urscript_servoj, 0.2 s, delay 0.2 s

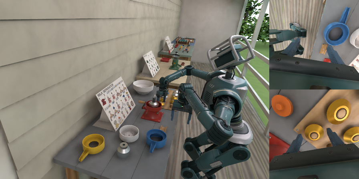R joints 90 42 -102 96 -92 78 84, 483 -195 761, 0 0 -100, -49 -87 0, 77. L joints 97 84 -74 139 108 -104 -31, 274 302 922, 1 -1 -100, 100 2 1, 85. Torso joints 261. Base. Camera 245 1236 1497, 30 -86 -40, -94 -35 4
servoj([1.5674, 0.7271, -1.7752, 1.6729, -1.5995, 1.3684, 1.4619]) # right
rq_move(78) # right
servoj([1.6959, 1.4678, -1.2858, 2.4226, 1.8932, -1.8174, -0.5483]) # left
rq_move(59) # left
set_torso([0.261])
set_base([0.000, 0.000, 0.0000])

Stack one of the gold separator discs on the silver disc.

servoj([1.5500, 0.7233, -1.7814, 1.6655, -1.6136, 1.3508, 1.4612]) # right
set_base([0.000, 0.000, 0.0002])
